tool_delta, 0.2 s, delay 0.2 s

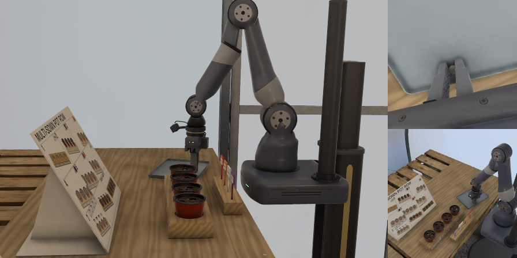R 10 427 1588, -1 100 0, 22 0 98, 12. Base. Camera 447, 0 18 98, 100 -2 0

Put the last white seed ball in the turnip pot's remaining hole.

R500497481500500501497 B500500500
